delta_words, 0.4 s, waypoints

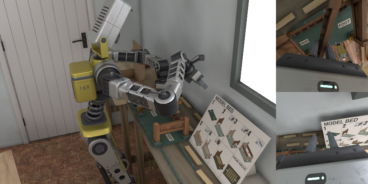R 287 617 1295, 60 77 23, 36 0 -93, 36. L 100 771 1450, 0 100 0, -39 0 -92, 23. Base. Camera 933, -3 44 90, 100 6 0

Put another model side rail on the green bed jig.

R right 0 L left 55 up 4 near 47 cw 26 close 23 B500500500
